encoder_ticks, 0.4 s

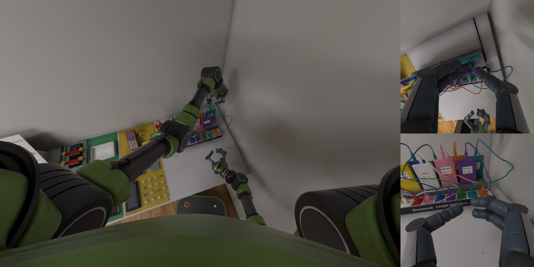R joints -9 -23 84 106 -50 -26, 437 -68 106, 94 27 -18, 28 -96 0, 13, tips 0 -15 129, 12 14 131, -12 15 131. L joints -23 43 57 25 -83 105, 695 -51 246, 17 18 -97, -8 -98 -19, 22, tips 0 20 145, 12 -19 147, -12 -19 147. Torso joints 816. Base. Head 3 62. Camera 99 2 953, 47 2 -88, 5 -100 0
1949,1782,3001,3250,1482,1756,13,0,-15,129,12,14,131,-12,15,131,1790,2536,2693,2334,1104,3238,22,0,20,145,12,-19,147,-12,-19,147,816,0,0,2048,2080,2752

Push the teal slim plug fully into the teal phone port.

1949,1782,3001,3250,1482,1756,13,0,-16,129,12,14,131,-12,15,131,1802,2561,2617,2361,1130,3215,22,0,20,146,12,-19,147,-12,-19,147,816,0,0,2048,2079,2752
